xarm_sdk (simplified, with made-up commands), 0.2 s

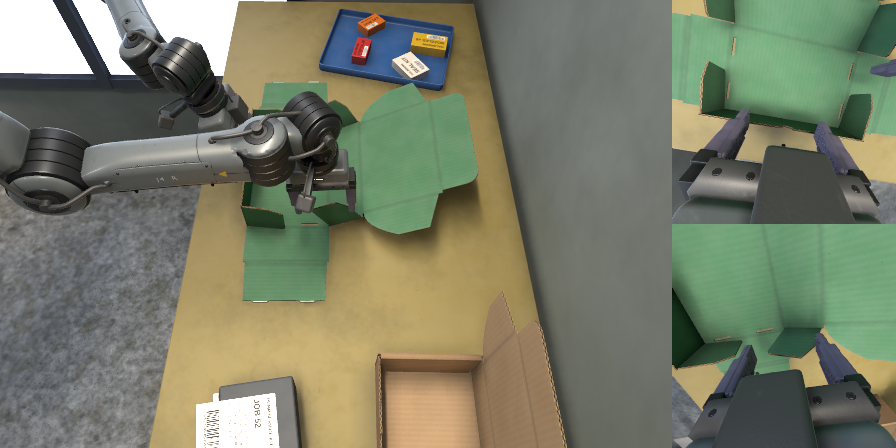R 561 -128 83, 7 0 -100, 100 3 7, 85. L 409 -6 88, 35 1 -94, 3 -100 0, 94. Base. Camera 590 -599 800, -1 51 -86, 100 2 0
right.set_servo_cartesian([560.9, -128.3, 83.1, 175.8, 0.0, 91.6])
right.set_gripper_position(767)
left.set_servo_cartesian([408.6, -6.1, 88.2, 179.9, -20.5, 1.6])
left.set_gripper_position(846)
base.move(0.0, 0.0, 0.0)

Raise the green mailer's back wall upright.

right.set_servo_cartesian([535.6, -128.8, 84.1, 179.3, 0.0, 91.6])
right.set_gripper_position(756)
left.set_servo_cartesian([404.7, -3.2, 74.8, 180.0, -20.0, 1.9])
left.set_gripper_position(850)
base.move(-0.1, 0.0, 0.0)
